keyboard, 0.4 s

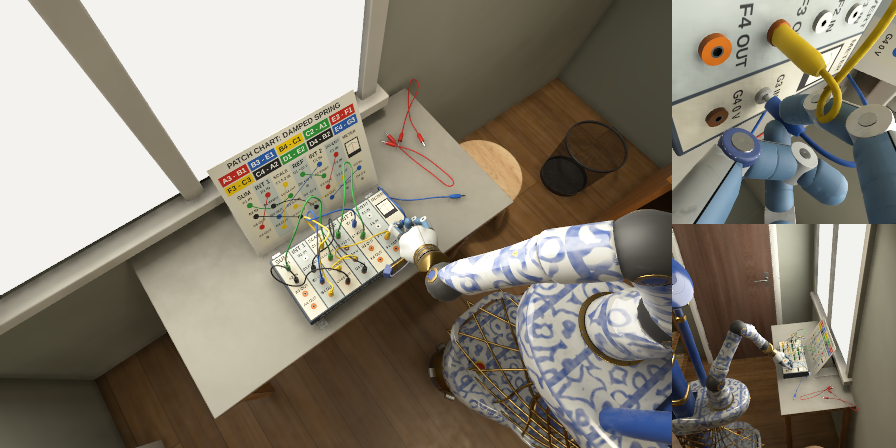R 175 917 364, -16 67 73, -15 -74 65, 15, tips 0 28 102, 9 0 142, -10 1 143. Base. Camera 995, 1 93 37, 100 -1 0

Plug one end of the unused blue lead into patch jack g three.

> z10 index 34 9 12 middle -34 10 13
